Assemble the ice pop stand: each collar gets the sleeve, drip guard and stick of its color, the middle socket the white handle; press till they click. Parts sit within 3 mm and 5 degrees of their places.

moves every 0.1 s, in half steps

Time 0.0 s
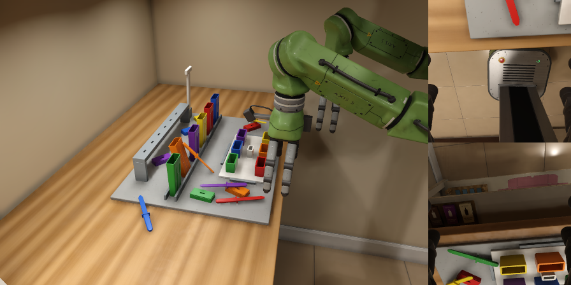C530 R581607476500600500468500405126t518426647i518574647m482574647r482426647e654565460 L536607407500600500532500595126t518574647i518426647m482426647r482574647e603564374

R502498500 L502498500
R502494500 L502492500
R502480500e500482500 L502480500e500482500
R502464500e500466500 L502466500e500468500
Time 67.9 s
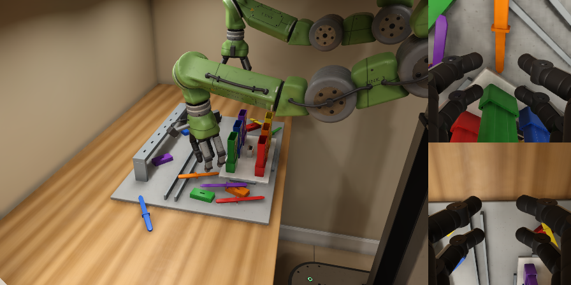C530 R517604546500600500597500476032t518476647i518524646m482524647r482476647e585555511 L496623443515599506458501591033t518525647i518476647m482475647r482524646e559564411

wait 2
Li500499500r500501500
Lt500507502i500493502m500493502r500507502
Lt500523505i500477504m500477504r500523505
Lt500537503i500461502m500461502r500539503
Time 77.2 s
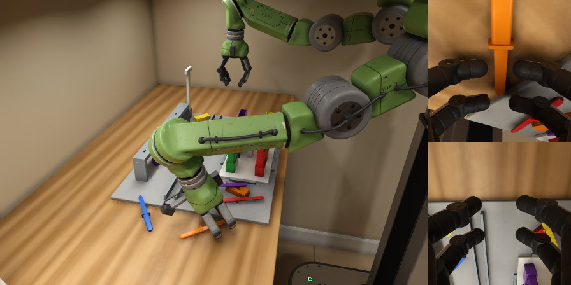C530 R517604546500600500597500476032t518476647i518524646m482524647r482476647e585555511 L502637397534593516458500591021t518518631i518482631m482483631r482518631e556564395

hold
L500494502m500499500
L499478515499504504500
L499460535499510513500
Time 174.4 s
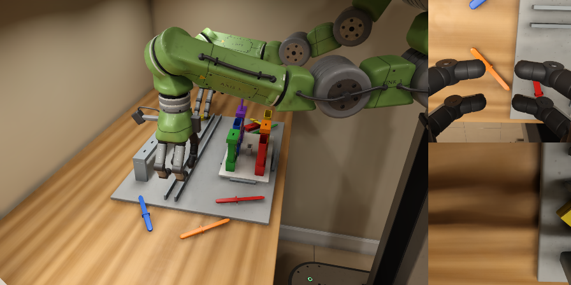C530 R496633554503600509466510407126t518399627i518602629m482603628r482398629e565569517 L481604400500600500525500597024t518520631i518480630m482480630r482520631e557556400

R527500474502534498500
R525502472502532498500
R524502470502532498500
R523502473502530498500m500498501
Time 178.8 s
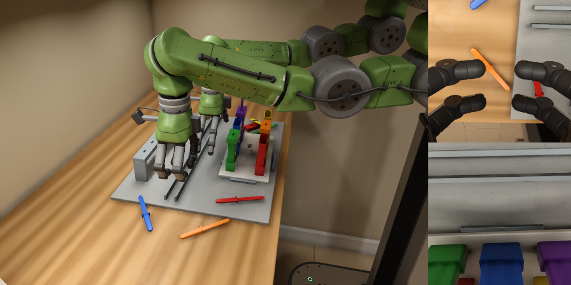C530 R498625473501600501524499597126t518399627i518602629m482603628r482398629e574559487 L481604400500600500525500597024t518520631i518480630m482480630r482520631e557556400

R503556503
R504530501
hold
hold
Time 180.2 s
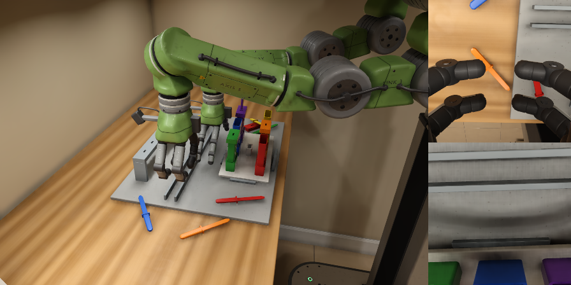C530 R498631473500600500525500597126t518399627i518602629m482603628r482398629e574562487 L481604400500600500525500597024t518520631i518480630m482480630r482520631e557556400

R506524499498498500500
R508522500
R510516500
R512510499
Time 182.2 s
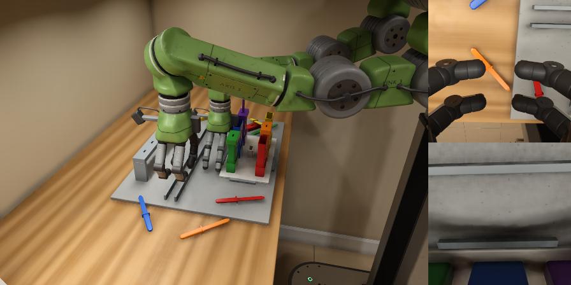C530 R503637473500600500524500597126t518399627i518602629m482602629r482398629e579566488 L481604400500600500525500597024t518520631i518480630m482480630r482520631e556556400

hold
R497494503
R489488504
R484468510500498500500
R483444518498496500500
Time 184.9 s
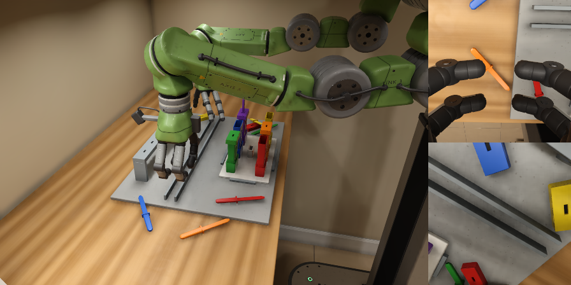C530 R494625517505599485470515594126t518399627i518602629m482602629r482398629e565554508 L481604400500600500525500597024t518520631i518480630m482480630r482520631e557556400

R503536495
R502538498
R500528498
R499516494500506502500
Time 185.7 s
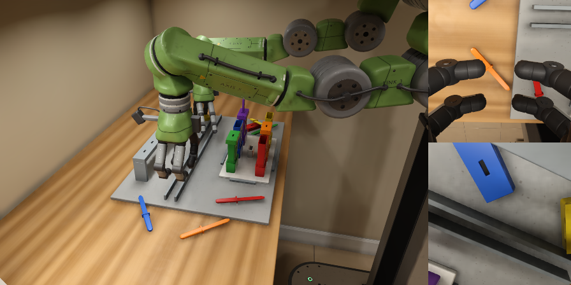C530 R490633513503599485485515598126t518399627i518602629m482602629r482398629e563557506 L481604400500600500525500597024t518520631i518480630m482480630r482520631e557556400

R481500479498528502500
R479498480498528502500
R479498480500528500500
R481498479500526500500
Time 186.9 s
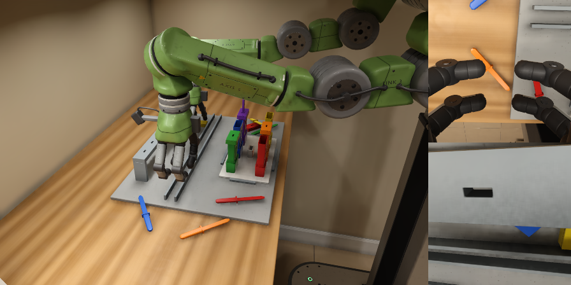C530 R480631504496599485526516595126t518399627i518602629m482603628r482398629e558558503 L480604400500600500525500597024t518520631i518480630m482480630r482520631e557556400

R508454507
R507466503
hold
R502498500
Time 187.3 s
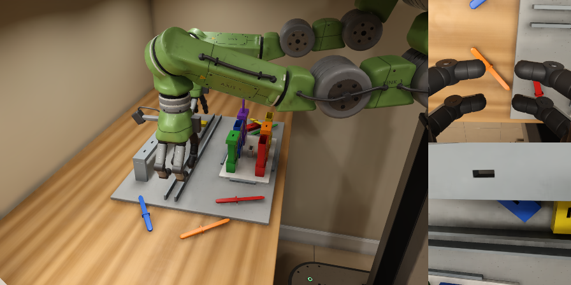C530 R481626504496599485526516595126t518399627i518602629m482603628r482398629e560557503 L481604400500600500525500597024t518520631i518480630m482480630r482520631e557556400

hold
R502500500500498500500
R509502494500492500500
R514502487502482500500
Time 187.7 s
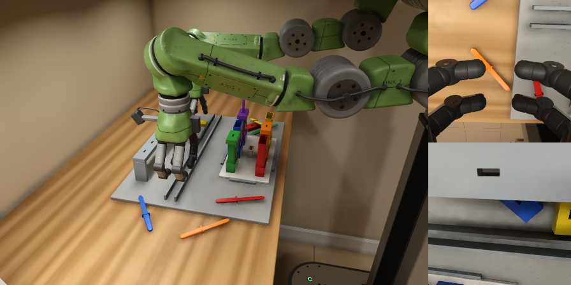C530 R481626503497599485522515596126t518399627i518602629m482603628r482398629e560556503 L480604400500600500525500597024t518520631i518480630m482480630r482520631e557556400

R520506479504470501500
R525508472506462501500
R526510470506460499500
R526510470506460499500
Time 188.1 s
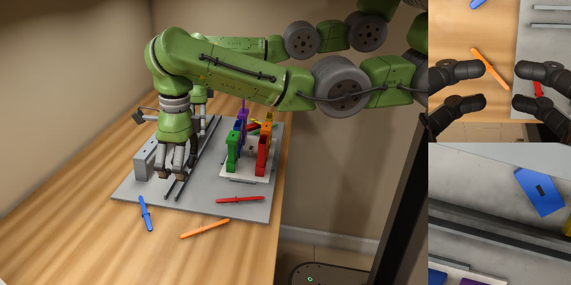C530 R486628498500599489494511599126t518399627i518602629m482603628r482398629e562557499 L481604400500600500525500597024t518520631i518480630m482480630r482520631e557556400

R528510469506460501500
R527510472506458501500
R520510479504458501500
R514510489504460501500
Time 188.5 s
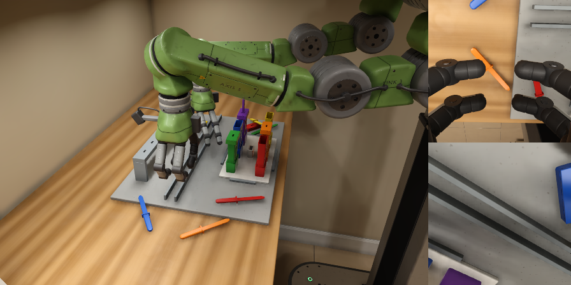C530 R490631492502600494463507593126t518399627i518602629m482603628r482398629e566559496 L481604400500600500525500597024t518520631i518480630m482480630r482520631e557556400

R509510496504464501500
R505510503504468501500
R501508504502476502500
R503504503502484500500
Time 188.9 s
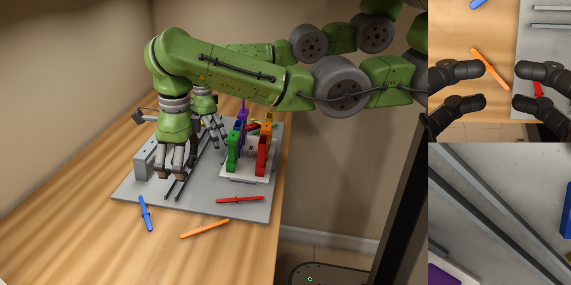C530 R491633493503600497444504583126t518399627i518602629m482603628r482398629e566559495 L480604400500600500525500597024t518520631i518480630m482480630r482520631e557556400

R502502502500492500500
hold
R502498502
hold
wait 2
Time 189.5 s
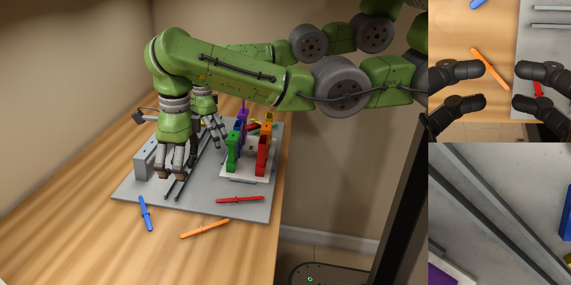C530 R491633493503600497442504581126t518399627i518602629m482603628r482398629e566559495 L481604400500600500525500597024t518520631i518480630m482480630r482520631e557556400

R502508502
R502516502502500502500
R502514502
R502508500
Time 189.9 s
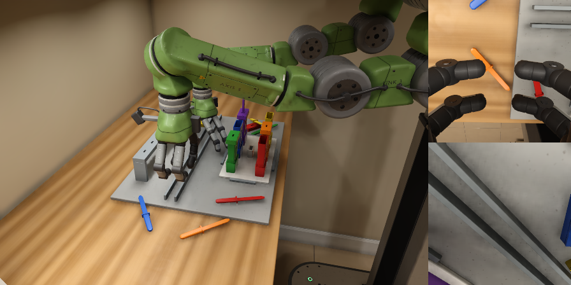C530 R491636493502600498442503582126t518399627i518602629m482603628r482398629e566560495 L481604400500600500525500597024t518520631i518480630m482480630r482520631e557556400

R499502496498506500500
R496498491498512498500
R492494483496520499500
R490492480493526497500
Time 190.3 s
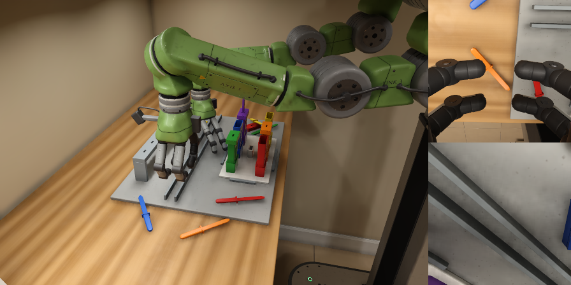C530 R490636491503600496450505586126t518399627i518602629m482603628r482398629e564560494 L481604400500600500525500597024t518520631i518480630m482480630r482520631e557556400

R488490480491528496500
R488490482491528496500
R486492483494528499500
R484496483496528501500
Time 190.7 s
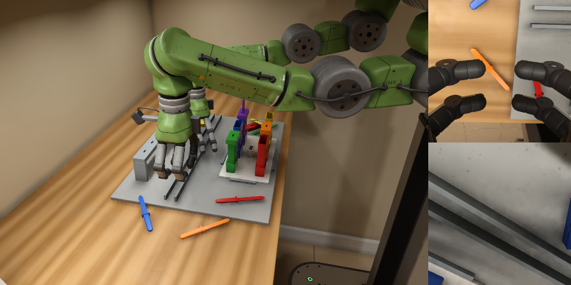C530 R486634486504599490469511595126t518399627i518602629m482603628r482398629e560558494 L480604400500600500525500597024t518520631i518480630m482480630r482520631e557556400

R484498483498530500500
R483498485500530500500
R481498486500528502500
R480498484500528502500
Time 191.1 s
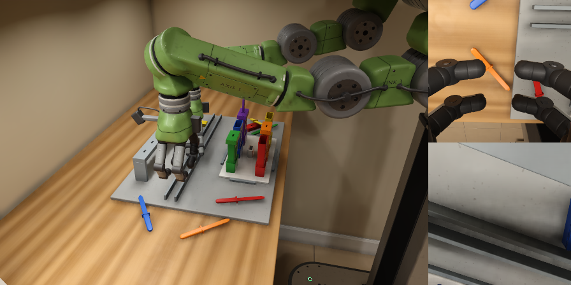C530 R482634483501599489491511599126t518399627i518602629m482603628r482398629e557558493 L481604400500600500525500597024t518520631i518480630m482480630r482520631e557556400

R481498486500528500500
R479498488500528500500
R479498490500528502500
R482498492498526502500
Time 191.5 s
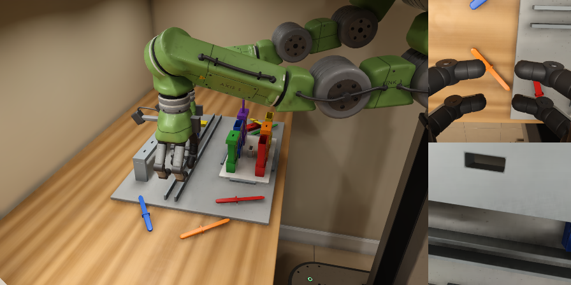C530 R477634480499599489513511599126t518399627i518602629m482603628r482398629e553557491 L480604400500600500525500597024t518520631i518480630m482480630r482520631e557556400

R487498495498520500500
R491498498500514500500
R498492502500508502500
R504486507
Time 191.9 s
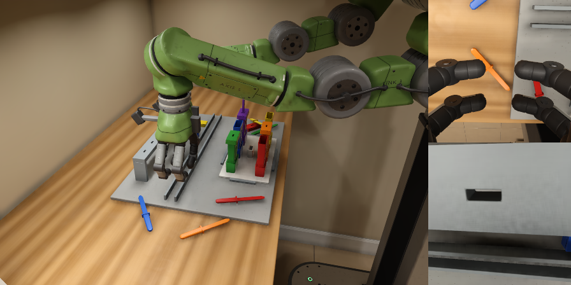C530 R474634479497599489524511596126t518399627i518602629m482603628r482398629e552556491 L480604400500600500525500597024t518520631i518480630m482480630r482520631e557556400

R507466515
R510450516
R509464512
R507488505
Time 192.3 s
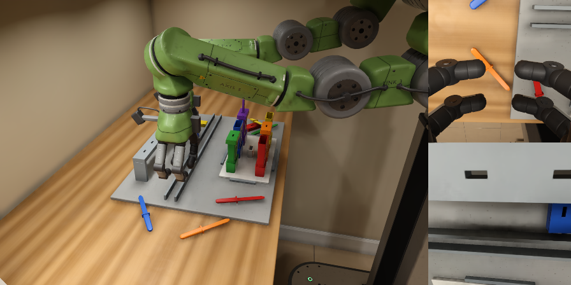C530 R475626482496599489524512596126t518399627i518602629m482603628r482398629e554556492 L481604400500600500525500597024t518520631i518480630m482480630r482520631e557556400

hold
hold
R506476517502500500500
R511452534506498499500
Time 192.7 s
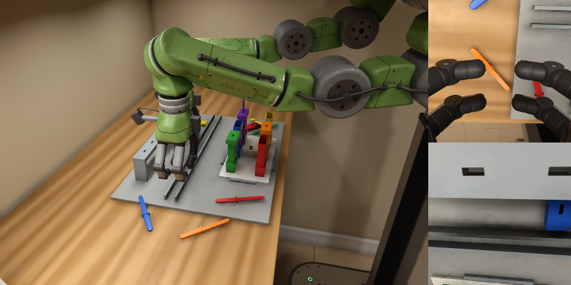C530 R475625483497599490524511596126t518399627i518602629m482603628r482398629e555555493 L480604400500600500525500597024t518520631i518480630m482480630r482520631e557556400

R518436553511496496500
R522430565515494495500
R518440557513496495500
R513458540509498496500
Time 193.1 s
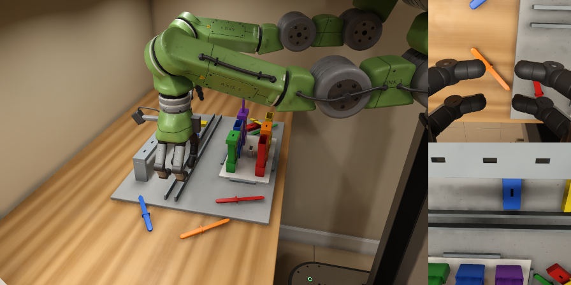C530 R479611495499600498521502598126t518399627i518602629m482603628r482398629e557550496 L481604400500600500525500597024t518520631i518480630m482480630r482520631e557556400

R509478521
hold
hold
hold
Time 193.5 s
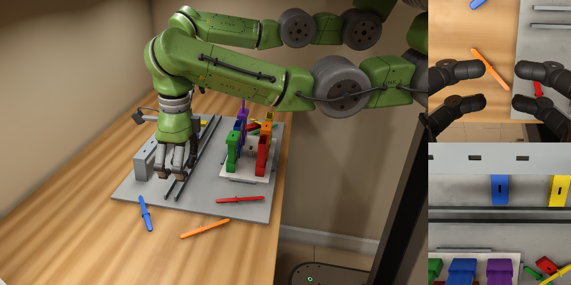C530 R480608498500600500521500598126t518399627i518602629m482603628r482398629e557548496 L480604400500600500525500597024t518520631i518480630m482480630r482520631e557556400

hold
Rt500504503i500496503m500496503r500504503
Rt500512511i500488510m500487510r500513510
Rt500521516i500478515m500478515r500522515
Rt500522516i500476515m500476515r500524515
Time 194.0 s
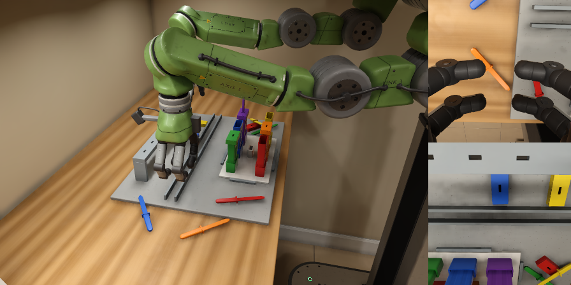C530 R480608498501600500521500598126t518410637i518592637m482592637r482408637e557548496 L481604400500600500525500597024t518520631i518480630m482480630r482520631e557556400

Rt500516510m500482510
Rt500508504
hold
hold
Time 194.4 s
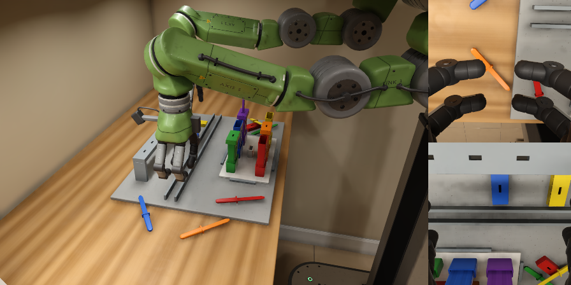C530 R480608498501600500521500598126t518426647i518575647m482575646r482425646e557548496 L481604400500600500525500597024t518520631i518480630m482480630r482520631e557556400

R502518502t500503500i500496500m500497500r500504500e498498500 Le496502501
R502540502t500508500i500491500m500491500r500509500
R502560502t500511500i500488500m500488500r500512500
R502568502t500510500i500489500m500489500r500511500
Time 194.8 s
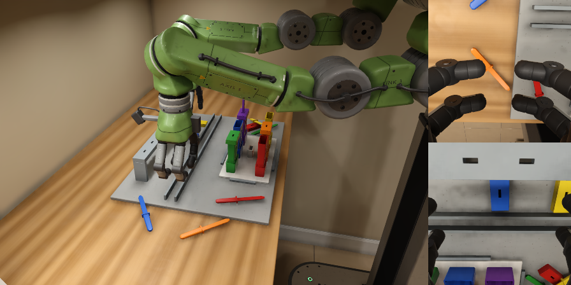C530 R479616498501600500521499598116t518434647i518566647m482566647r482434647e556550496 L481604400500600500525500597024t518520631i518480630m482480630r482520631e557556400

R504558501t500508500i500489500m500489500r500511500
R504540499t500506500i500489500m500489500r500511500
R502518500t500505500i500489500m500489500r500511500
Rt500506500i500489500m500489500r500511500
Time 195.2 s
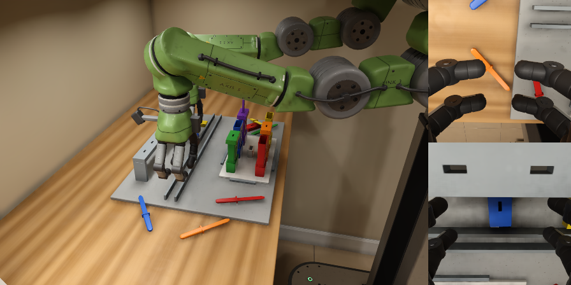C530 R480626498501600500521499598093t518443647i518552647m482552647r482447647e556554496 L480604400500600500525500597024t518520631i518480630m482480630r482520631e557556400

R502498502t500507500i500489500m500489500r500511500
Rt500508500i500489500m500488500r500511500
Rt500508500i500489500m500488500r500511500
Rt500509500i500495500m500495500r500505500
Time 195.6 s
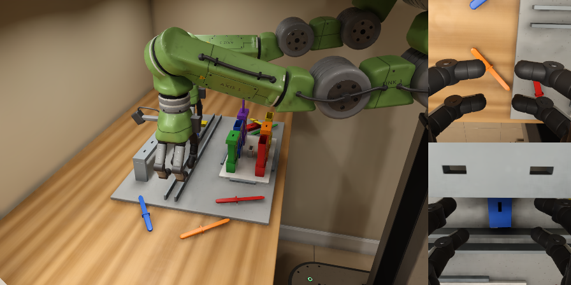C530 R480626498501600500521500598071t518452647i518540647m482539647r482460647e556554496 L481604400500600500525500597024t518520631i518480630m482480630r482520631e557556400

Rt500509500i500495500m500495500r500505500
Rt500508500i500497500r500504500
Rt500501499i500496499m500496499r500504499
Rt500506499i500487498m500488498r500513498
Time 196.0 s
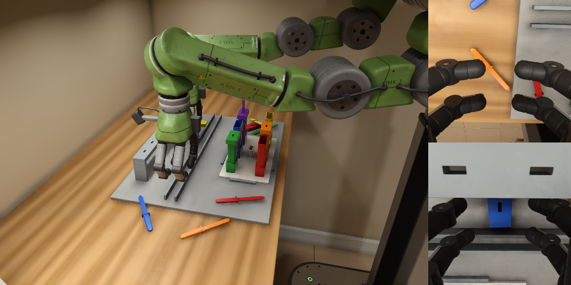C530 R480626498501600500521500598057t518462647i518535647m482534647r482466647e556554496 L481604400500600500525500597024t518520631i518480630m482480630r482520631e557556400

R502506502t500505500i500495500m500495500r500504500
R502520502500500502500t500510500i500492500m500492500r500507500
R502528502t500511501i500491501m500491501r500509501
R504530501t500512500i500488500m500489500r500511500
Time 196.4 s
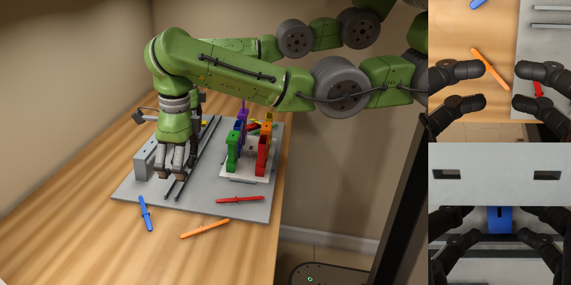C530 R479630498500600501521499598038t518471647i518525647m482525646r482474646e556556496 L481604400500600500525500597024t518520631i518480630m482480630r482520631e557556400

R504520499t500512500i500495500m500496500r500510500
R504510499t500506500i500495500m500495500r500505500
Rt500501499i500497499m500498499r500502499
Rt500508497i500484495m500484495r500513495
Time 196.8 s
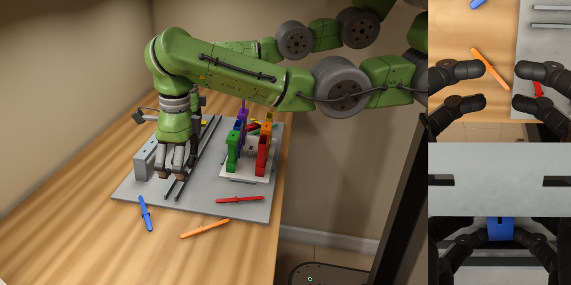C530 R479632498500600501521500598025t518479647i518520647m482521647r482480647e556557496 L481604400500600500525500597024t518520631i518480630m482480630r482520631e557556400

Rt500517493i500473488m500473488r500525489
Rt500522490i500467483m500467483r500532484
Rm500468484r500532484
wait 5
R506490499500504500500
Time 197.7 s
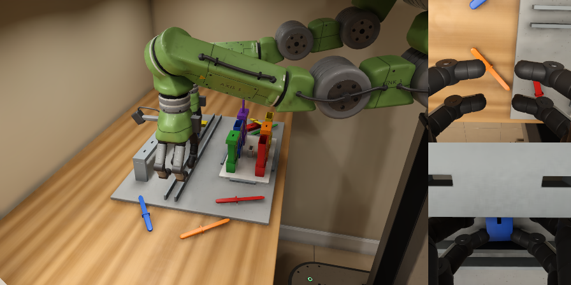C530 R480632498500600500521500598021t518481646i518518646m482518646r482481646e556557496 L481604400500600500525500597024t518520631i518480630m482480630r482520631e556556400

R513466493498512500500
R524442480498530500500
R540428465500554500500
R550424455500572498500
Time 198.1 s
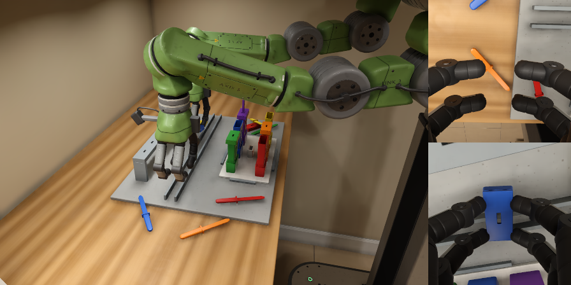C530 R485620492499600500549501587021t518481646i518518646m482518646r482481646e562557495 L480604400500600500525500597024t518520631i518480630m482480630r482520631e557556400

R551428452500580498500
R549434453500582498500
R547438453500582498500
R550440455500584498500
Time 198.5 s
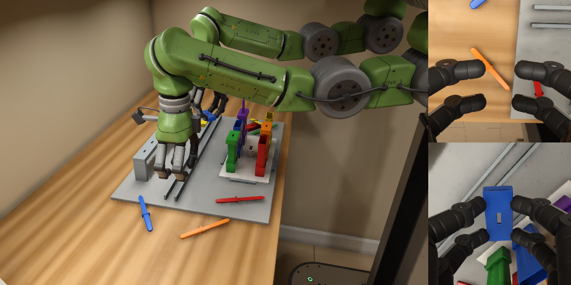C530 R496606482499600500590501543021t518481646i518518646m482518646r482481646e571557491 L481604400500600500525500597024t518520631i518480630m482480630r482520631e556556400

R555442453499584496500
R563452452499578496500
R571468452500572498500
R569486459500558498500
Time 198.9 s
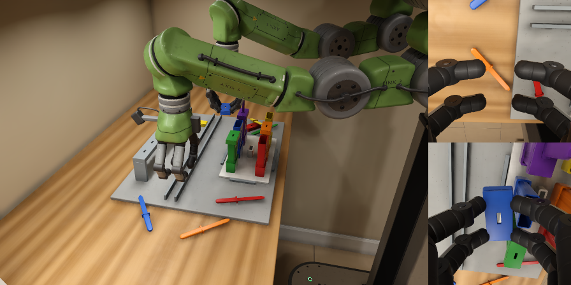C530 R509597472499600500599501489021t518481646i518518646m482518646r482481646e580557488 L481604400500600500525500597024t518520631i518480630m482480630r482520631e556556400

R559498469500538498500
R540504479500520498500
hold
hold
